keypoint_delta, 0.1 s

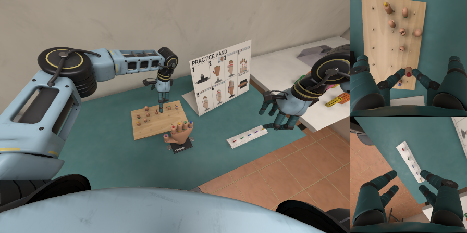R 350 367 231, 0 100 0, 14 0 99, 45, tips 19 -31 131, 19 31 131, -19 31 131, -19 -31 131. L -84 470 422, -24 97 -9, -37 -1 93, 112, tips 19 84 122, 19 -84 122, -19 -14 131, -19 15 131. Base. Camera 568, 0 83 55, 100 0 0

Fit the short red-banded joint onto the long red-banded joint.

R500500500t500499500i500501500m500501500r500500500 L514441452500501498500499498t500500500i500500500m500514495r500486495 B500500500
